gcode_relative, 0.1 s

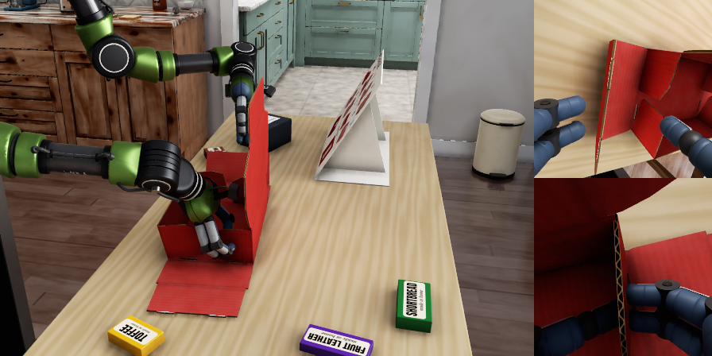R 518 -105 25, 45 -5 -89, -16 -99 -3, 0, tips 0 -5 126, 12 10 129, -12 9 130. L 499 264 130, 8 -53 -84, 6 -84 54, 61, tips 0 40 141, 12 -39 142, -12 -39 142. Base. Camera 669 -1036 600, -8 91 -41, 100 9 0

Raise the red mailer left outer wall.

T1 G91 G1 X0.0 Y0.0 Z0.0 A0.0 B0.0 C0.0 S0.2
T2 G91 G1 X-0.4 Y1.6 Z-3.0 A-0.2 B0.1 C-0.2 S64.1
